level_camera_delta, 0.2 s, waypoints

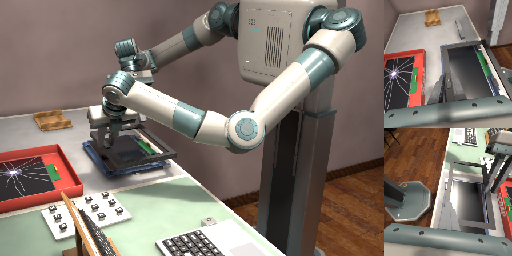R -160 429 1289, 26 84 -48, -88 0 -48, 0. L -253 454 1125, -28 80 53, 88 -1 48, 22. Base. Camera 531, 1 34 94, 100 -3 0

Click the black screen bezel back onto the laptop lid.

R500500500 L460510548500500501478 B500500500
